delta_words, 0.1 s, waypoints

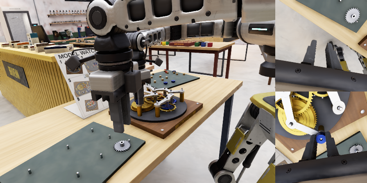R -15 267 614, 0 100 0, 48 0 -88, 20. L -47 196 334, 0 100 0, 39 0 92, 22. Base. Camera 363, -3 36 93, 100 7 0

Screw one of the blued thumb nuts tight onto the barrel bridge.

R right 0 cw 40 close 20 L away 1 tipaway 0 B500500500
